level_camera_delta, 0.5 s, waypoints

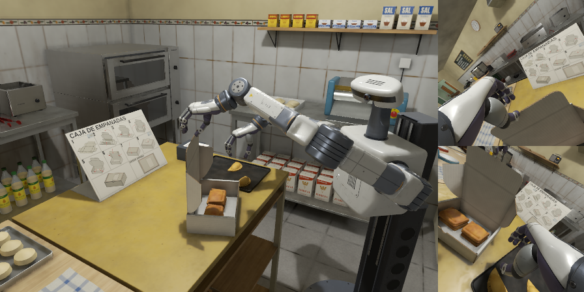R 82 524 1186, -16 97 -19, -99 -17 -3, 50, tips 15 14 124, 21 79 125, 4 79 125, -13 80 122, -27 82 109. L -92 359 1012, -37 93 4, 92 37 -10, 25, tips 15 -27 124, 21 -67 126, 4 -67 126, -12 -68 122, -28 -70 109. Base. Camera 1568, 0 38 93, 100 -1 0

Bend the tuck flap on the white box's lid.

R500500500500500500499t500500500i500500500m499500500r500500500l499500500 L503538501500500500489t500495500i500506500m500506500r500507500l500505500 B500500500
